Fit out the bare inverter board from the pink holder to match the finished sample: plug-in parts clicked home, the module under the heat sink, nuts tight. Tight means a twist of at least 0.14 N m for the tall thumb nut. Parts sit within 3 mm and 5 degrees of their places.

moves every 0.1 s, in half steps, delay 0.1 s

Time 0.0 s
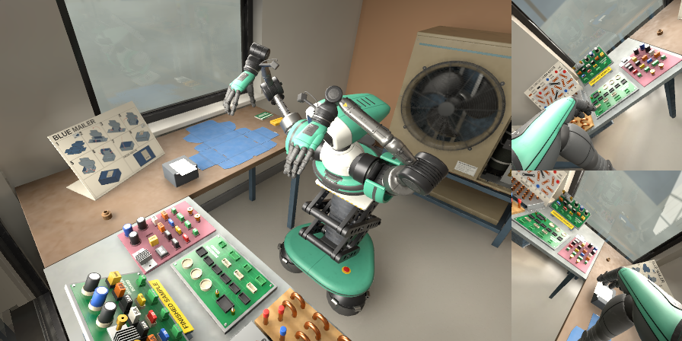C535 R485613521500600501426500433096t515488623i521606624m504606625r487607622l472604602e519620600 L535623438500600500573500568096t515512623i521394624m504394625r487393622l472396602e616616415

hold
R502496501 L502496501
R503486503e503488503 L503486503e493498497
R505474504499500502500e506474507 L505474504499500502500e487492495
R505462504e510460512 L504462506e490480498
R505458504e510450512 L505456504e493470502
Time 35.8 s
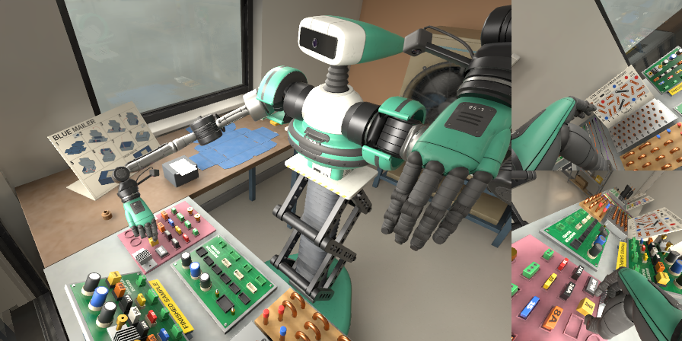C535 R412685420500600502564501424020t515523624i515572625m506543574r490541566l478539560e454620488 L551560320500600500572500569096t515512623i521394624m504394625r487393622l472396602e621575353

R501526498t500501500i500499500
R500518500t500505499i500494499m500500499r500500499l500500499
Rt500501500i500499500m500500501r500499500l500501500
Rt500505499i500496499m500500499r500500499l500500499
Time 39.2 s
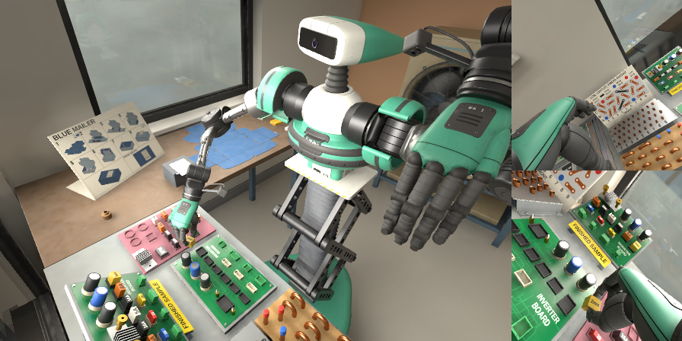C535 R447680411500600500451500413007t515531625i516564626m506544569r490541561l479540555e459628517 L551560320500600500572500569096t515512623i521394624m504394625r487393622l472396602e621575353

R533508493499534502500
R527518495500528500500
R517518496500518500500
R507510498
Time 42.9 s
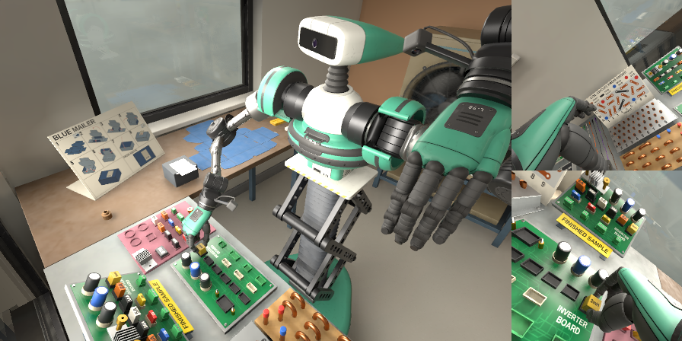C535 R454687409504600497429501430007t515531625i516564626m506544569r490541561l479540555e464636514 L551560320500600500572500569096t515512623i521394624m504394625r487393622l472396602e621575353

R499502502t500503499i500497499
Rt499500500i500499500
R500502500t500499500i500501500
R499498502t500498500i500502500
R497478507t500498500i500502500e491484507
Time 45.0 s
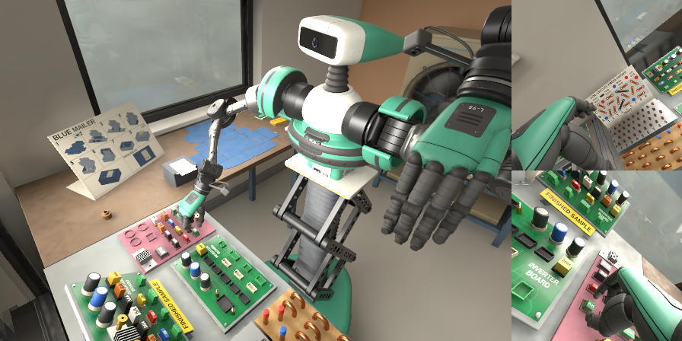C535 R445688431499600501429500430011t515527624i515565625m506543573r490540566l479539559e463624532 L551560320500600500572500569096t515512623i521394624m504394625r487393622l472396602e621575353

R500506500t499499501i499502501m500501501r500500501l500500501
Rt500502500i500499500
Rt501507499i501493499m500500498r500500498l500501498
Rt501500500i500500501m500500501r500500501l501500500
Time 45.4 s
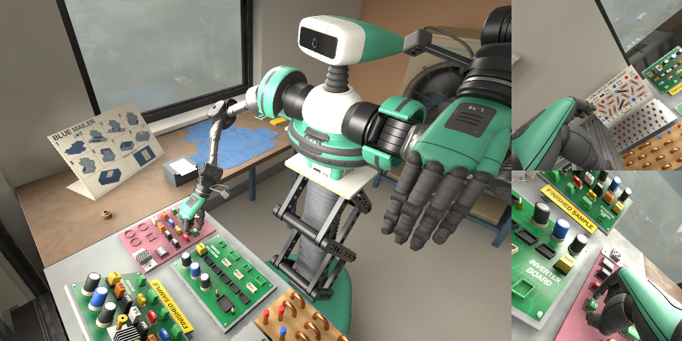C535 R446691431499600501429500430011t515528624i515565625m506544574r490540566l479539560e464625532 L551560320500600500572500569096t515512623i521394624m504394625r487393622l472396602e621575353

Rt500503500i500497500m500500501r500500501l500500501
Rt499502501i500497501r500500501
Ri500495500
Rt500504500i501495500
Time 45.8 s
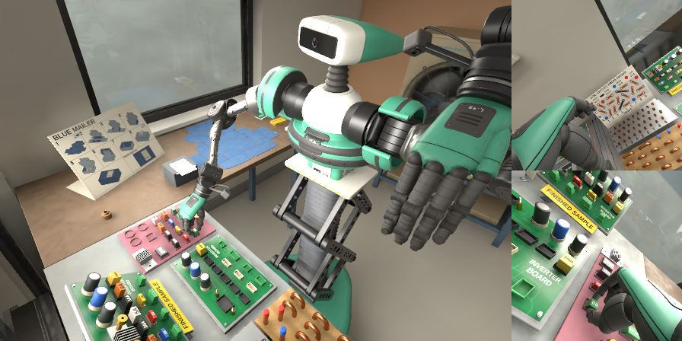C535 R446691431499600501429500430005t515532624i516561626m506544574r490540566l479539560e464625532 L551560320500600500572500569096t515512623i521394624m504394625r487393622l472396602e621575353

Rt500503499i500497499
Rt501505498i501495498m500500498r500500498l501500498
R506488496m500500497r500500497
R515466489t501506499i501494499m500500497r500500497l501500497
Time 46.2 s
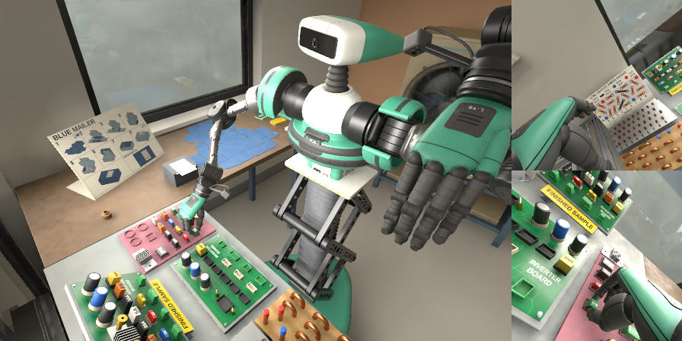C535 R446690431499600501429500430003t515533624i516559626m506544574r490540566l479539560e464625532 L551560320500600500572500569096t515512623i521394624m504394625r487393622l472396602e621575353

R533456474t500506499m500500497r500500497
R554466458e496524460
R572484444m500500498r500501498l500501498
R581492437
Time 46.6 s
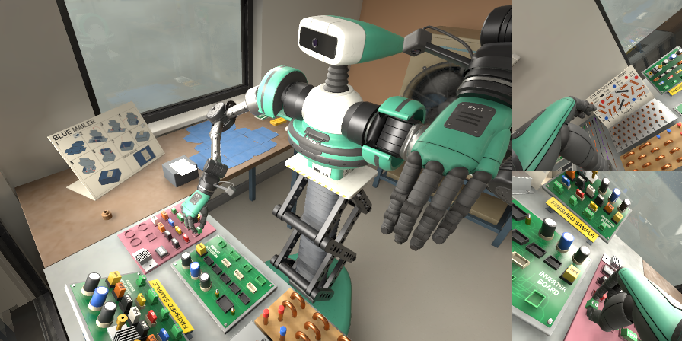C535 R453684425499600500429500430002t515534625i516559626m507544570r490540562l479539556e463629525 L551560320500600500572500569096t515512623i521394624m504394625r487393622l472396602e621575353

R584498435501502498500
R587498434
R587500434
R587500434499500502500e528540414
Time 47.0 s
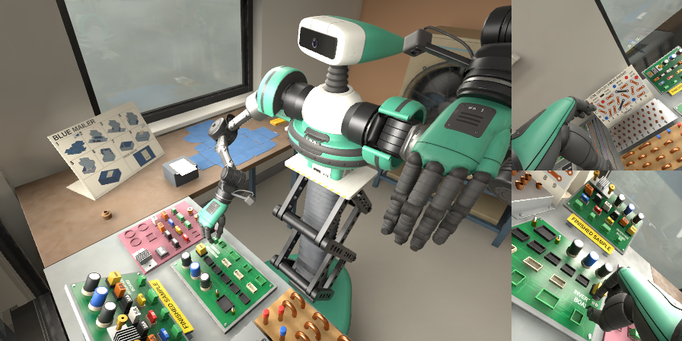C535 R468683413500600501428500431002t515534625i516559626m507544569r490541561l479540555e466638514 L551560320500600500572500569096t515512623i521394624m504394625r487393622l472396602e621575353

R581500437e530534415
R579500438e533528418
R572504446
R559510456
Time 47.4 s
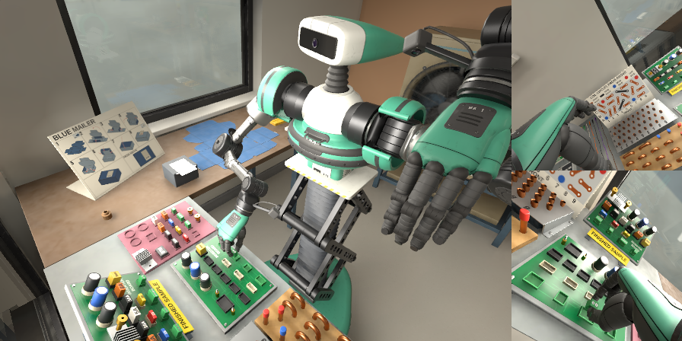C535 R484683400499600500428499431002t515534625i516559626m507544569r490541561l479540555e472646496 L551560320500600500572500569096t515512623i521394624m504394625r487393622l472396602e621575353

R538512472
R518506487
hold
hold
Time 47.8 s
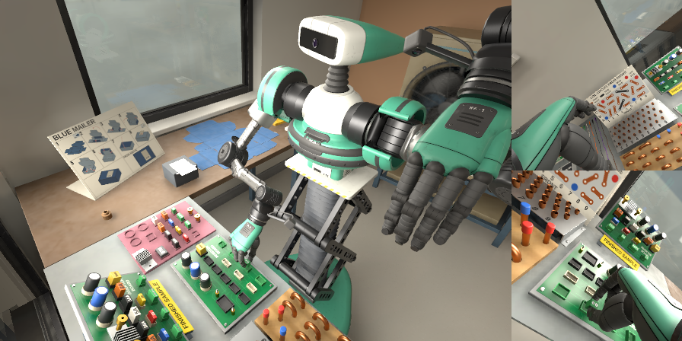C535 R493685393499600500428499431002t515534625i516559626m507544569r490541561l479540555e477648488 L551560320500600500572500569096t515512623i521394624m504394625r487393622l472396602e621575353

hold
R498502499
R498506499
R497510501
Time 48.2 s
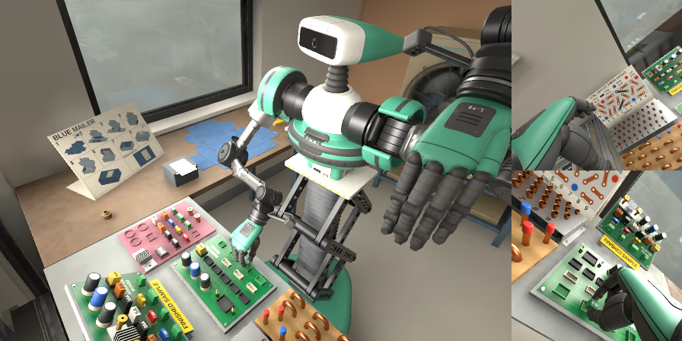C535 R493685393499600500428499431002t515534625i516559626m507544569r490541561l479540555e477648488 L551560320500600500572500569096t515512623i521394624m504394625r487393622l472396602e621575353

R499514502
R500514500
R500512500
Rt502505499m500500499
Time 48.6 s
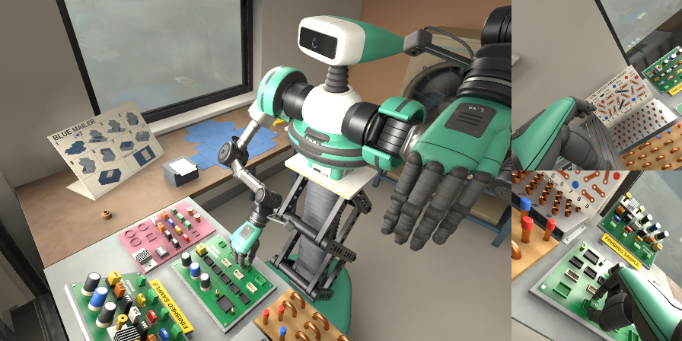C535 R493687393499600500428499431002t515534625i516559626m507544569r490541561l479540555e478649489 L551560320500600500572500569096t515512623i521394624m504394625r487393622l472396602e621575353

hold
hold
R500502500t500503499i500497499
R500504500t499500500i500501500
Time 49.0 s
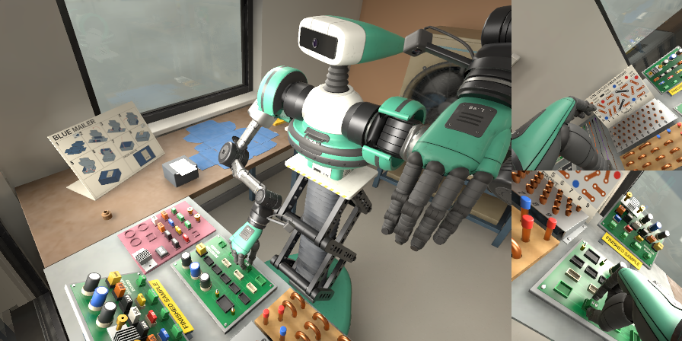C535 R493688393499600500428499431003t516533625i516558626m507544568r490541561l479540555e478649489 L551560320500600500572500569096t515512623i521394624m504394625r487393622l472396602e621575353

Rt499499500m500500501
R497498501t500499500i500502500
R487474506t500498500i500502500
R474450514t500497500i500503500
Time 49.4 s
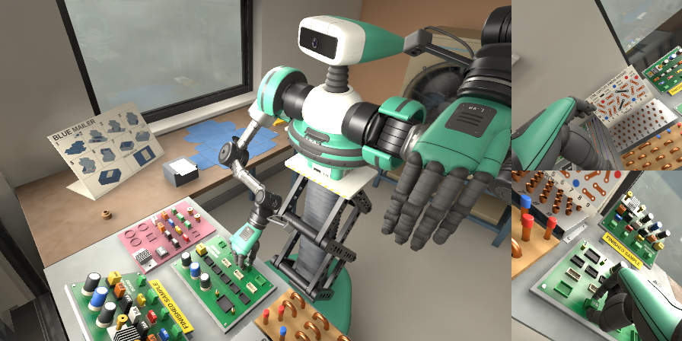C535 R493688393499600500428499431005t515532625i516560626m507544569r490541561l479540555e478649489 L551560320500600500572500569096t515512623i521394624m504394625r487393622l472396602e621575353

R445452526500498500500t500495500i499506500m500500502r500500502l500500502e463476531
R420472536t500497499m500499503l500499503e455470551
R402488544t500499499m500499503r500499503e455466569
R396494549i500500499m500500502r500500502l500499502e462464573
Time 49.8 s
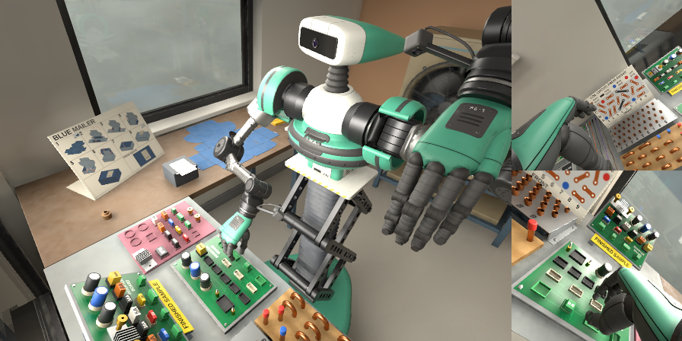C535 R483681398499600500428499430012t515528625i515565626m507544571r490541562l479540557e472645495 L551560320500600501572500569096t515512623i521394624m504394625r487393622l472396602e621575353

R394498550m500500502r500500502e466462575
R392498549r500500502l500500501e470460570
R392500549e474458565
R393498547e478456560
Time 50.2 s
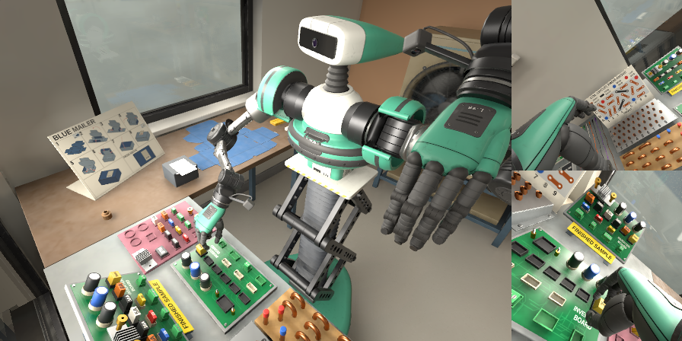C535 R462680408499600501429500430011t515528624i515565625m507543574r490540565l478539559e465637509 L551560320500600501572500569096t515512623i521394624m504394625r487393622l472396602e621575353

R394498548
R394498548
R397500547
R402504544
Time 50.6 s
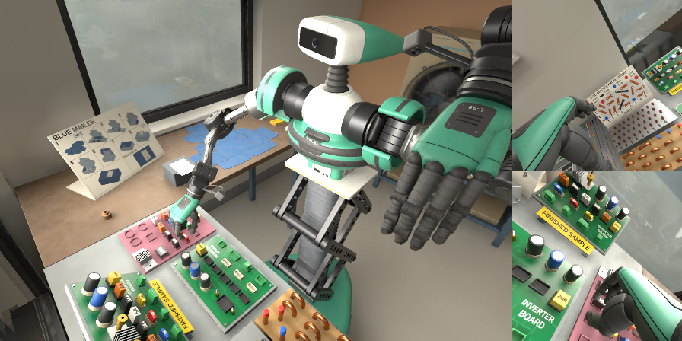C535 R440680418499600501429500430011t515528624i515565625m507543574r490540566l478539559e461629520 L551560320500600500572500569096t515512623i521394624m504394625r487393622l472396602e621575353

R419512538
R440520529
R468516516
R487506506
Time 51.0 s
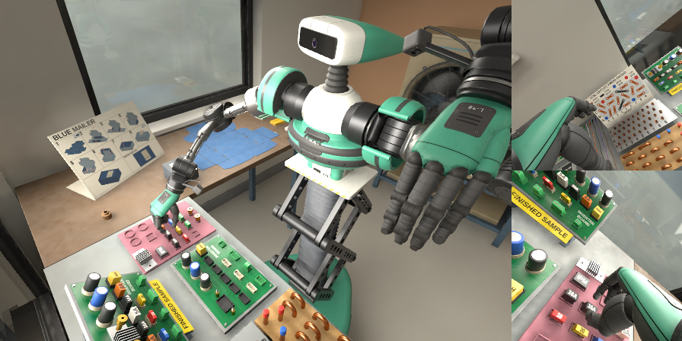C535 R424682426499600501429500430011t515528624i515565625m507543574r490540566l478539559e460624525 L551560320500600500572500569096t515512623i521394624m504394625r487393622l472396602e621575353

hold
hold
hold
hold
R502510501
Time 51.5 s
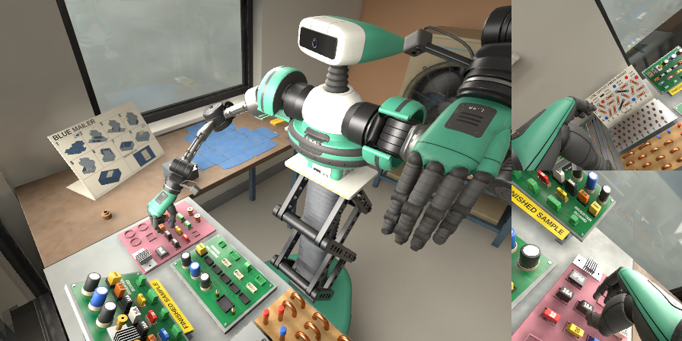C535 R422683427499600501429500430011t515528624i515565625m507543574r490540566l478539559e460624526 L551560320500600500572500569096t515512623i521394624m504394625r487393622l472396602e621575353

R502522501
R502530501
R500528500
R500518500
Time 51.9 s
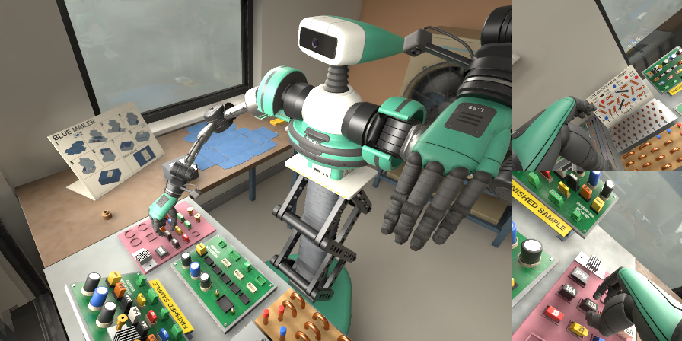C535 R422688427499600501429500430011t515528624i515565625m507543574r490540566l478539559e461626525 L551560320500600500572500569096t515512623i521394624m504394625r487393622l472396602e621575353

hold
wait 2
Rt500504500i500496500
hold
Ri500496500
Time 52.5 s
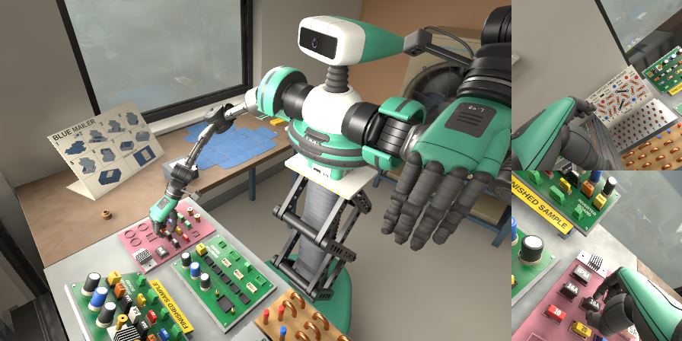C535 R422689427499600501429500430010t515529624i515564625m507543574r490540566l478539559e461626525 L551560320500600500572500569096t515512623i521394624m504394625r487393622l472396602e621575353

Rt499503500i500496500
Rt499503500i500496500
Rt500503500i501496500
Rt500501499i500498499
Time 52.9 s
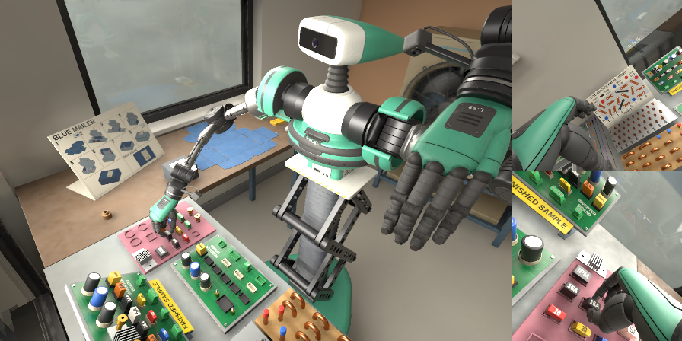C535 R422689427499600501429500430004t515533624i516560626m507543574r490540566l478539559e461626525 L551560320500600500572500569096t515512623i521394624m504394625r487393622l472396602e621575353

Rt501503499i501496498m500500498r500500498l501500498
R503484499t501505499i501495499m500500497r500500497
R506454496m500500497l500500497
R519434484m500500497r500500497
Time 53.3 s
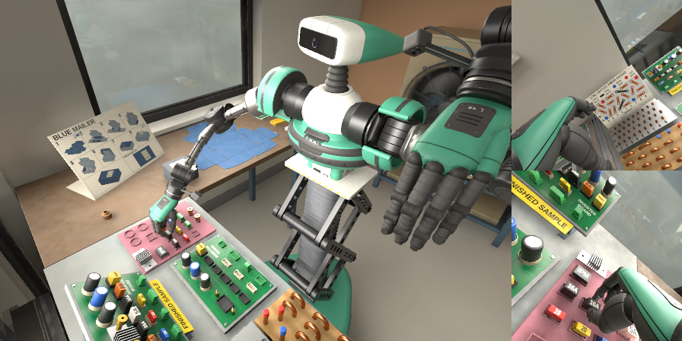C535 R423689427499600501429500430003t515533624i516559625m507544572r490540564l479539558e461626525 L551560320500600500572500569096t515512623i521394624m504394625r487393622l472396602e621575353

R541436466m500500497r500501498l500501498e489492483
R564454449501502498500
R579472438
R585488432
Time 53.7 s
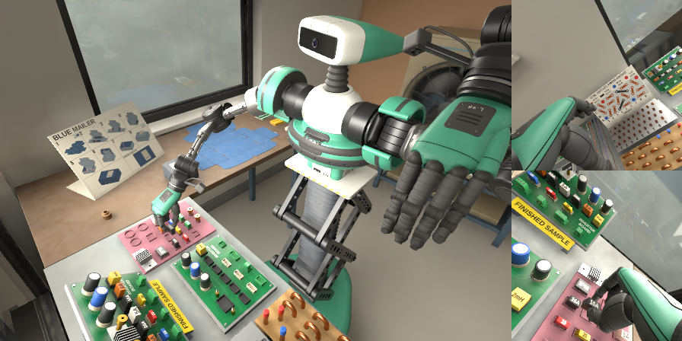C535 R430677421499600501428500430003t515533624i516559626m507544569r491541561l479540555e459625522 L551560320500600500572500569096t515512623i521394624m504394625r487393622l472396602e621575353

R589496429
R589500429
R591500429
R591500429500502500500e520530418
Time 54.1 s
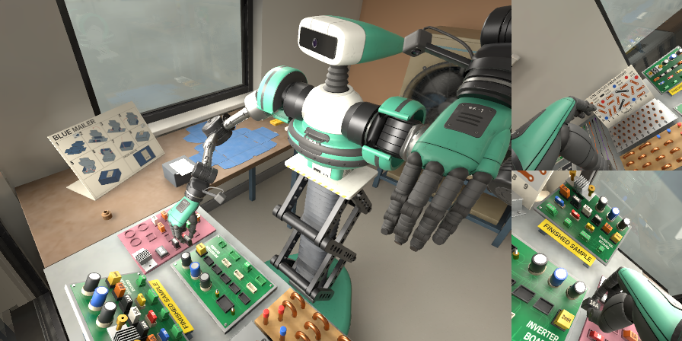C535 R447675406500600501428500431003t515533624i516559626m507544569r491541561l479540555e461633508 L551560320500600500572500569096t515512623i521394624m504394625r487393622l472396602e621575353

R591500427e523526415
R589498427e529522412
R589500429e534520415
R585506432e539516419
